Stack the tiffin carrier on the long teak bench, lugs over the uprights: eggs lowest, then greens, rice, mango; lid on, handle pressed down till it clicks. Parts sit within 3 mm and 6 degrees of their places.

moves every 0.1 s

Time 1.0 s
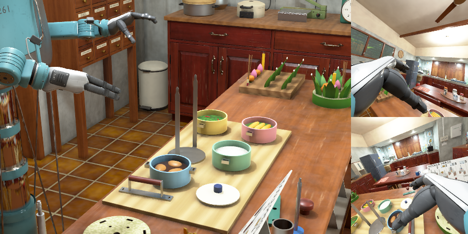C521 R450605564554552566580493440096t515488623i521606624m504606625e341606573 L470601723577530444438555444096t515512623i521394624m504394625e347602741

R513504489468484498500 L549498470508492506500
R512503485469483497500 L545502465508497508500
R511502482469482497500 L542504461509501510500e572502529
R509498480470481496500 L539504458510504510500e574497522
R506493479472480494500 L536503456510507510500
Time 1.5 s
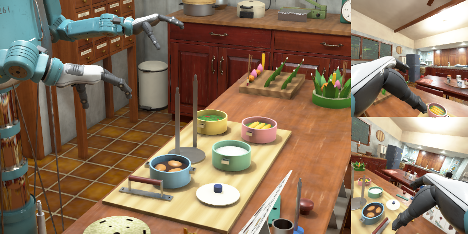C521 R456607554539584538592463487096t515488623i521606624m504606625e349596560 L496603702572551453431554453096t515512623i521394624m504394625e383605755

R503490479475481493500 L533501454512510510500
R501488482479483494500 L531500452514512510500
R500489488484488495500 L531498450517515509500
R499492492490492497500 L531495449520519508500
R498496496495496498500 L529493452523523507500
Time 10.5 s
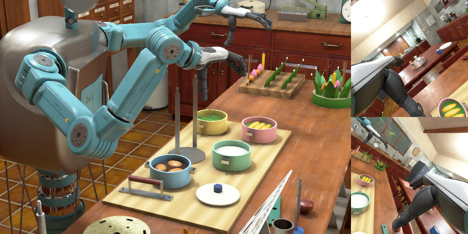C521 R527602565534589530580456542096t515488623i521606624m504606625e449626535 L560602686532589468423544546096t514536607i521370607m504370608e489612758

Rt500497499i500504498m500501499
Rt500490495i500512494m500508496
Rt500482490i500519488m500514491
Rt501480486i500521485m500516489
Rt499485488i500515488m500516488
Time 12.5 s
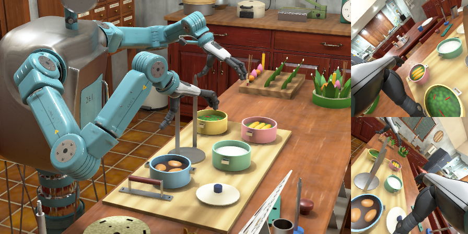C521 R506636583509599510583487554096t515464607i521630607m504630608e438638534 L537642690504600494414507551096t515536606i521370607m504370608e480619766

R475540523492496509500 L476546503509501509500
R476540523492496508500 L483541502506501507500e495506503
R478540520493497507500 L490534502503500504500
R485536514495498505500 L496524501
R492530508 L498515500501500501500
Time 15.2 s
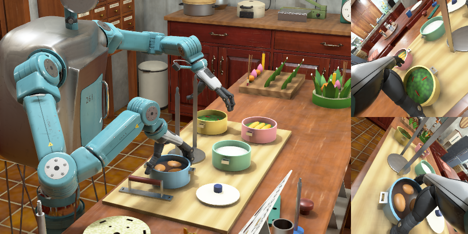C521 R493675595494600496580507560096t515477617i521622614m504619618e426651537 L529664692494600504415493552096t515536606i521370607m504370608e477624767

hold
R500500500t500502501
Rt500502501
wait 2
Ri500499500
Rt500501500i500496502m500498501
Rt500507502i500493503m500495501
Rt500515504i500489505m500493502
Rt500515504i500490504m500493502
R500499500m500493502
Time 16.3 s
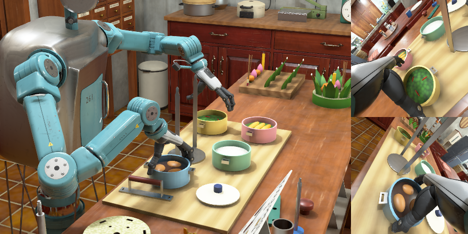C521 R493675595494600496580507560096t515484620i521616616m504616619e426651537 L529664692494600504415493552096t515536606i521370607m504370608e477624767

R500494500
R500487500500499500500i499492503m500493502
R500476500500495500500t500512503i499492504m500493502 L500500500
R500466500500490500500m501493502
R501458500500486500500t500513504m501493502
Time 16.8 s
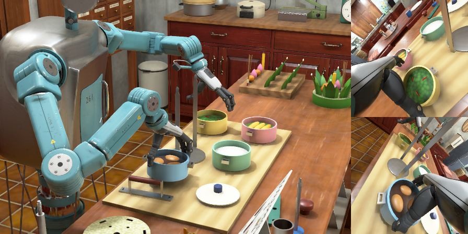C521 R492666595495600495575507566096t516486620i521615618m503614620e431648536 L529664692494600504415493552096t515536606i521370607m504370608e477624767

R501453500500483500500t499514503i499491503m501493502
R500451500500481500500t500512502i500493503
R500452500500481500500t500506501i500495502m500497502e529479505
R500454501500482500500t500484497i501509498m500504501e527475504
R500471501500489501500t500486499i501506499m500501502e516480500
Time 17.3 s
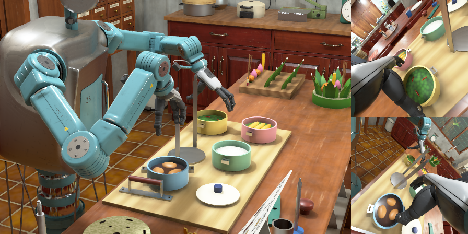C521 R493641595497600494549507587093t515499624i521606622m504608623e445636537 L529664692494600504415493552096t515536606i521370607m504370608e477624767

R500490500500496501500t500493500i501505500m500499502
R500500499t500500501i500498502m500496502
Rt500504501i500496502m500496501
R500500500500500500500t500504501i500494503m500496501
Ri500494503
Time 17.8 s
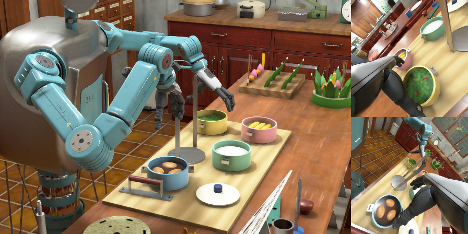C521 R493638595497600494546507589096t515491624i521609623m504605625e447633536 L529664692494600504415493552096t515536606i521370607m504370608e477624767

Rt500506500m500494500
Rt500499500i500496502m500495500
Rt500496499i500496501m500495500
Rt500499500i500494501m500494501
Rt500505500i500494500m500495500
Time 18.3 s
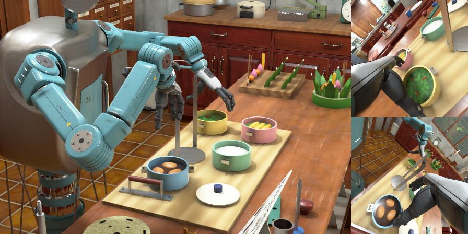C521 R493638595497600494546507589092t515492624i521601626m504598625e447633537 L529664692494600504415493552096t515536606i521370607m504370608e477624767

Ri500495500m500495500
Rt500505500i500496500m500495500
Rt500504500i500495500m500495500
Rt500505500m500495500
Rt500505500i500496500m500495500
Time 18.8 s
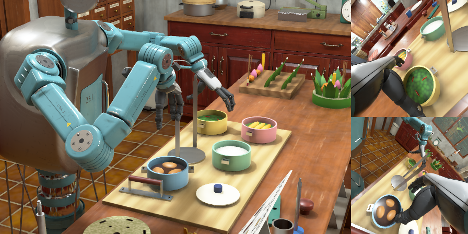C521 R493638595497600494546507589076t515500625i521592626m504590625e447633537 L529664692494600504415493552096t515536606i521370607m504370608e477624767

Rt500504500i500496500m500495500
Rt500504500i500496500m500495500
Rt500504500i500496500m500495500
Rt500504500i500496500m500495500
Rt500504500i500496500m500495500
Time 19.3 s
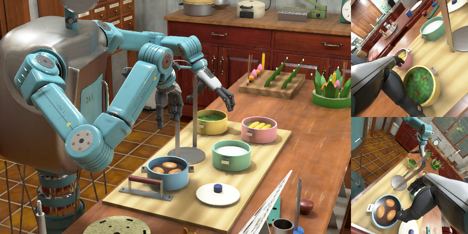C521 R493638595497600494546507589063t515506624i521587626m505582625e447633537 L529664692494600504415493552096t515536606i521370607m504370608e477624767

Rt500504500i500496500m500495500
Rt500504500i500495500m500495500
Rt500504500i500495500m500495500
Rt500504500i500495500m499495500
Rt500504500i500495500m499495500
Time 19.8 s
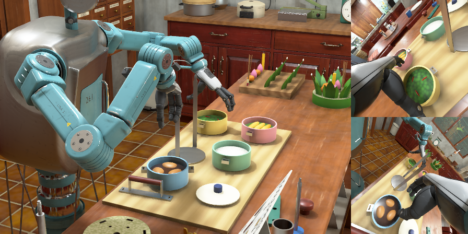C521 R493638595497600494546507589050t515512624i521580626m504575625e447633537 L529664692494600504415493552096t515536606i521370607m504370608e477624767

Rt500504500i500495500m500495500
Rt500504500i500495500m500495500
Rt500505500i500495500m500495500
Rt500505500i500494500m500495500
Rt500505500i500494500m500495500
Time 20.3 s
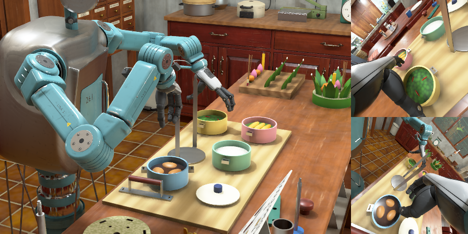C521 R493638595497600494546507589038t515517625i521573626m504568625e447633537 L529664692494600504415493552096t515536606i521370607m504370608e477624767

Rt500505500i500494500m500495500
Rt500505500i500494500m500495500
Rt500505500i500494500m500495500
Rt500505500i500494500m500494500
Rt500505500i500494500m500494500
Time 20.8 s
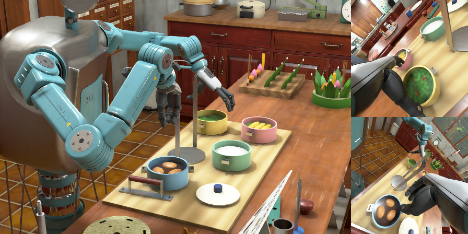C521 R493638595497600494546507589021t515525625i521563626m504559626e447633537 L529664692494600504415493552096t515536606i521370607m504370608e477624767

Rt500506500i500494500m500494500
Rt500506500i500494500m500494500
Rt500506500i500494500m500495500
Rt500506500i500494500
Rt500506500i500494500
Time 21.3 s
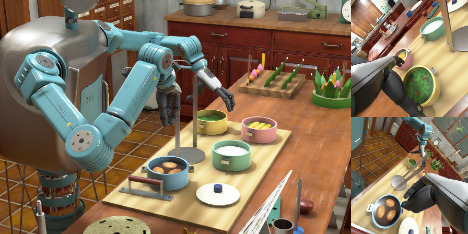C521 R493638595497600494546507589004t516533625i521554626m504551626e447633537 L529664692494600504415493552096t515536606i521370607m504370608e477624767

Rt500501500i500505500m500508500
R500500498500498500500t500493500i500515501m500514500
R500501497500495500500t499487500i500518500m500514500
R500503495500491500500t500483500i500519499m500516500
R500505494500487500500t500482500i500517499m500518500
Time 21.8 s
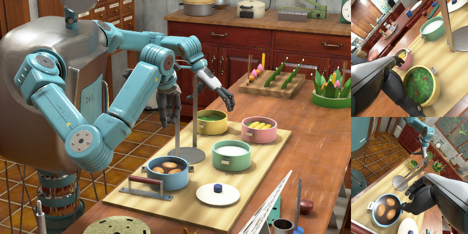C521 R493639593497600493539507592028t515525625i521569626m504566626e446633536 L529664692494600504415493552096t515536606i521370607m504370608e477624767

R500507495500483500500t500481499i500518499m500521499e498497497
R499510496500482500500t500481500i500518500m500521500e498495496
R499512497500482500500t500481500i500518500m500520500e500499499
R500513498500482500500t500481499i500518499m500519500e502502502
R500514499500482500500t500482496i500517496m500518498e503499502
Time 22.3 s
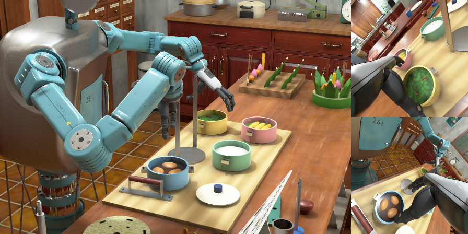C521 R492644591499600493511507599081t515499625i521595626m504595626e446633536 L529664692494600504415493552096t515536606i521370607m504370608e477624767

R500514500500482500500t500482493i500517493m500518494e503497501
R500515500500482500500t500484492i500517490m500516492e504498502
R500515500500482500500t500482490i500518488m500516489e504498502
R500518500500482500500t499484488i500517487m500515488e504498502
R500520500500483500500t499489490i500511491m500512490e503501503
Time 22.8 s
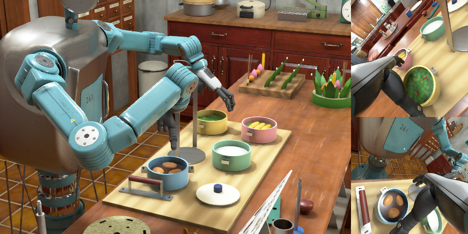C521 R493652591501600493477507597096t515472615i521621614m504621616e448632537 L529664692494600504415493552096t515536606i521370607m504370608e477624767

R500523500500487500500t500495493
R500524500500492500500t501498497
R499520500500496500500
R500512500
R500507500
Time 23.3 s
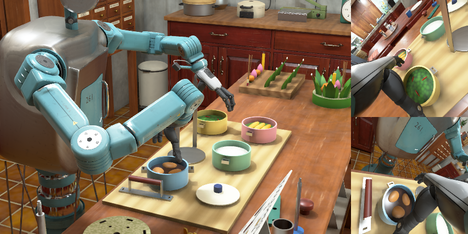C521 R492663591502600494460507591096t515464606i521629607m504631608e448635538 L529664692494600504415493552096t515536606i521370607m504370608e477624767

R500504500
hold
hold
R500501500
R500505500
R500511500t500502503i500497503m500497503
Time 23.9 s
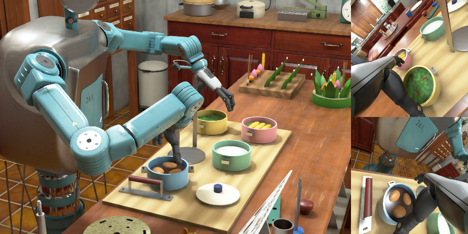C521 R492665591502600494460507591096t515464606i521630607m504631608e447636538 L529664692494600504415493552096t515536606i521370607m504370608e477624767

R500518499t500504505i500495505m500495505
R500523500i500496504
R500521500500500499500t500504503i500495504m500495504
R500515500t500504502i500494504m500494504
R500507500t500504502i500495504m500494504
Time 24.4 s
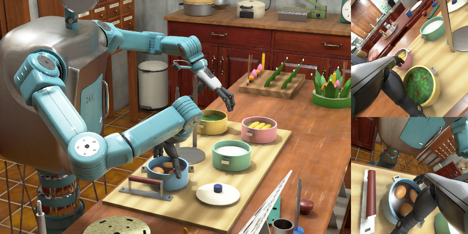C521 R492674591503600494460507591096t515468611i521624612m504625613e445640539 L529664692494600504415493552096t515536606i521370607m504370608e477624767

Rt500503502i500495504m500495504
Rt500502502i500496504m500496504
Rt500502502i500500499m500495504
Rt500502501i500500499m500495503
R500501499t500503502m500494503
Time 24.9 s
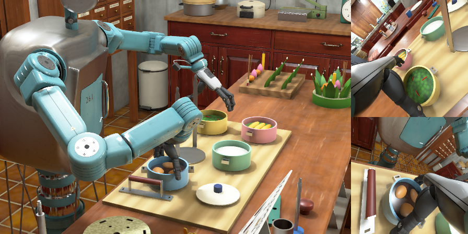C521 R492675591503600494460507591096t515473615i521620616m504617620e445640539 L529664692494600504415493552096t515536606i521370607m504370608e477624767

Rt500504503i500501500m500499500
Rt500504503i500501500
Rt500504502
Rt500503502
Rt500503501
Rt500503501
hold
Rt500501500i500497502m500498501
Rt500506502i500492503m500495501
Rt500514504i500488505m500493502
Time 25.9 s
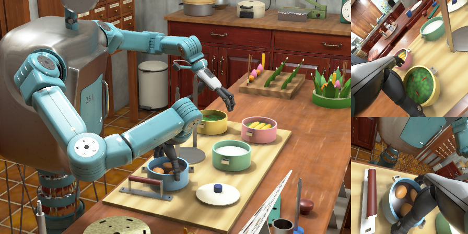C521 R492675591503600494460507591096t515482619i521617617m504615620e445640539 L529664692494600504415493552096t515536606i521370607m504370608e477624767

Rt500516505i500489504m501492502
Rt500516505
R500499500i499492503
R500494500m500492501
R500488500500501500500t500515504m500492502
R501480500500506500500
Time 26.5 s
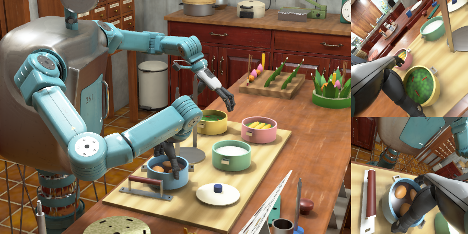C521 R492673591503600494461507592096t516483620i521615617m504614620e445639539 L529664692494600504415493552096t515536606i521370607m504370608e477624767

R501473500500511500500
R500468500500514500500
R500465501500517500500
R500464501500518500500
R500464501500519500500
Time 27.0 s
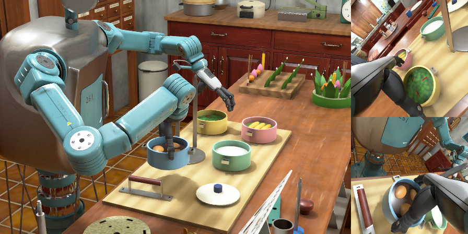C521 R493659591501600493484507598096t516484620i521615617m503614621e444634535 L529664692494600504415493552096t515536606i521370607m504370608e477624767

R500464501500519500500
R501465502501518500500
R501465503501518500500
R501465504500519501500
R501464504500519500500
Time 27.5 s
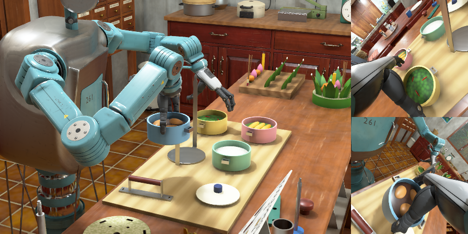C521 R493640592499600493518507598096t516484620i521615617m503614621e446626533 L529664692494600504415493552096t515536606i521370607m504370608e477624767

R502464505500518500500
R502465505500518500500
R502466506500518500500
R502467507501519500500
R502468508501519500500
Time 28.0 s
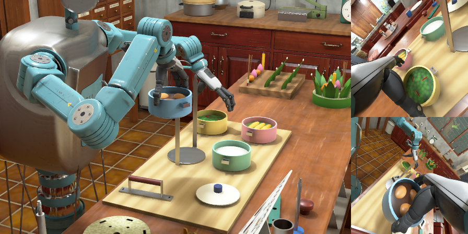C521 R494620595496600494554507584096t516484620i521615617m503614621e451615533 L529664692494600504415493552096t515536606i521370607m504370608e477624767

R503471511500518500500
R504475514500518500500
R505479517500519500500
R506482519500519500500e511473510
R507486523500518500500e509470510
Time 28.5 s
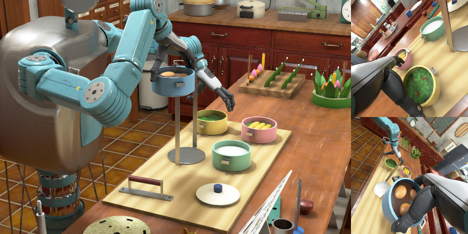C521 R496607603494600495580507560096t516484620i521615617m503614621e458603539 L529664692494600504415493552096t515536606i521370607m504370608e477624767

R507489526500518500500t498514503m502491501e513476516
R508493529500519499500e515479520
R509497531500519499500e512474520
R509499532501518500500e513475525
R509499533501518500500e513475529
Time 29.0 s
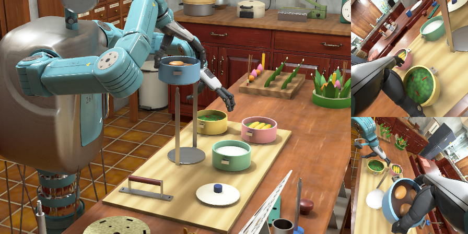C521 R501605619493600498595507530096t514484620i522615617m504614620e465589550 L529664692494600504415493552096t515536606i521370607m504370608e477624767

R509500533500519500500t500515504i499493503m501492502e511474530
R509501532500518499500e508473531 Le500499500
R507508528500515499500e505479525
R506517521500512500500e507493521
R504521511501507500500e506505509
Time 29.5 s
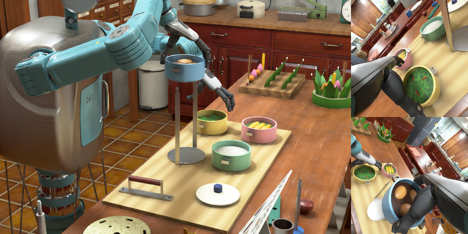C521 R505609634493600499600507500096t515484620i522615618m504614621e470578565 L529664692494600504415493552096t515536606i521370607m504370608e477624767

R501523504t501515504e504509500
R500518500e502508499
R500510500
R499505500
hold
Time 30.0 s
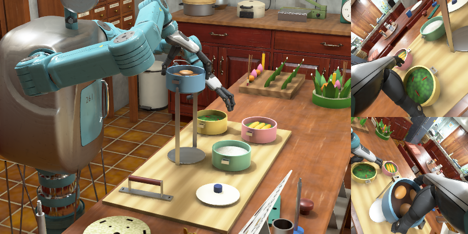C521 R506617636493600500600507498096t515484620i522615618m504614621e471582565 L529664692494600504415493552096t515536606i521370607m504370608e477624767

R500500500
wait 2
R500499500
Rt501515504i498494502m500492501
R501501501499500499500
R502504502499501498500
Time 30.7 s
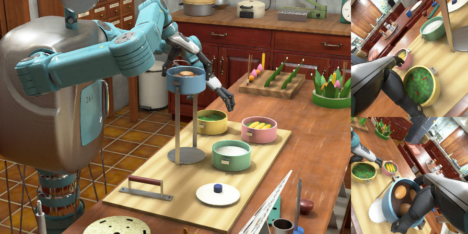C521 R506618636494600500600506498096t516484620i521615617m503614621e472582565 L529664692494600504415493552096t515536606i521370607m504370608e477624767

R502509501
R501513500500500499500
R500516500
R500520500
R500530500
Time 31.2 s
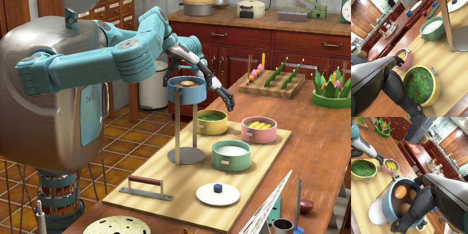C521 R507628636495600500600505498096t516484620i521615617m503614621e473587564 L529664692494600504415493552096t515536606i521370607m504370608e477624767

R500540500t498515504i500494503
R500547500
R500550500e503526498
R500552500e502526499
R499551499e501527500
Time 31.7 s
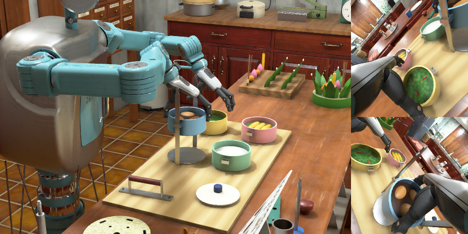C521 R507652636495600500600505498096t515484620i521616618m503614621e474600563 L529664692494600504415493552096t515536606i521370607m504370608e477624767

R499547499e501526501
R500541500e500524501
R500530500e499518500
R500519500e499511501
R500513500t500514504i499494502m502491502e500507501
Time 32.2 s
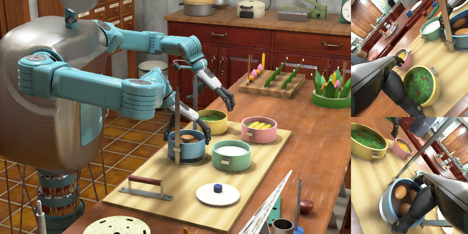C521 R507671636495600500600505498096t515484620i521616618m503614620e474612564 L529664692494600504415493552096t515536606i521370607m504370608e477624767

R500509500
R499505500
R499501500
hold
hold
Rt500507502i499497501m500495501 L500506500
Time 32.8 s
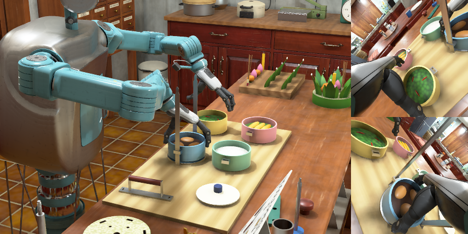C521 R507674636495600500600505498096t515484620i521615617m504614621e474613564 L529664692494600504415493552096t515536606i521370607m504370608e477624767

R500500500t500501500i500500501m500500501 L500512500t500498503i500503503m500502503
Rt500499499i500501499m500501499 L500519500t500496505i500505504m500505504
Rt500498499i500501499m500502499 L500522500i500505504m500505504
Rt500498499i500502498m500502498 L500520500t500496503i500505504m500505504
Rt501497499i500503498m500503498 L500514500t500497503i500504504m500505504
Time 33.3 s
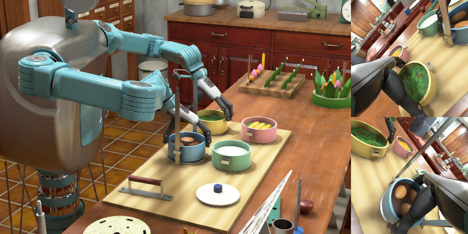C521 R507674636495600500600505498096t515481619i522618616m504617620e474613564 L529674692493600504415492552096t515532611i521375611m504375613e476627767

Rt500490495i500510493m500509493 L500508500t500497503i500504504m500504504
R500499500t500484489i500510493m500512490 Lt500497502i500505504m500505504
R500495500t497487491i500508494m500511491 Lt500497502i500501501m500505504
R499488500t499492492 Lt500497501i500501500m500505504
R497476501t500497496 Lt500497501m500505503
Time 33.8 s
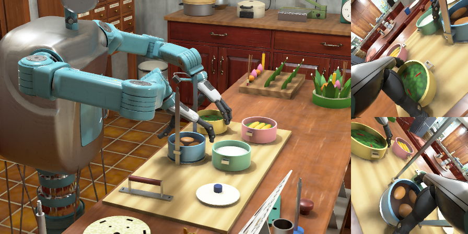C521 R506671636495600500600505498096t514465609i522629608m504630609e474612564 L529675692494600504415493552096t515527615i521378614m504382619e476628767

R492465504501500499500i499501499 Lt500497502m500501500
R483459508501500496500e502477503 Lt500497502
R475458509502500494500e502475505 Lt500497502
R477456503503500493500e499476498 Lt500497502
R484454492503499493500e493476488 Lt500497501
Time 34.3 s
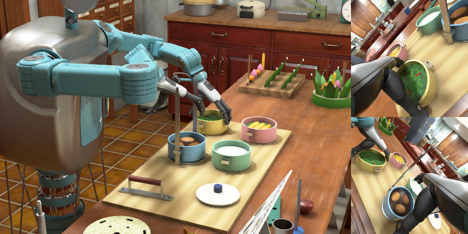C521 R498650639504600503600496498096t515464606i521629607m504631608e475600564 L529676692494600504415493552096t515523617i521378614m504382618e476628767

R495455480503499493500e486477476 Lt500497501
R504458471502500493500
R511462466502500494500 Lt500499501
R514464464503499494500
R514465464503499494500 Lt500501500i500502501m500501500
